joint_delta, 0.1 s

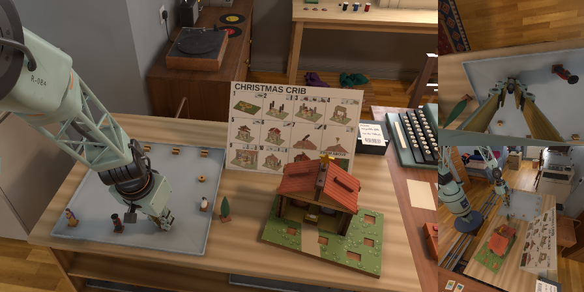R joints -1 33 120 -21 12 36, 766 -8 41, 27 -7 -96, 25 97 0, 19. Torso joints 17. Base. Camera 185 -286 888, 73 13 -67, 16 -99 -2

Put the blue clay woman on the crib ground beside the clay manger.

R500497499506504494481 B500500500
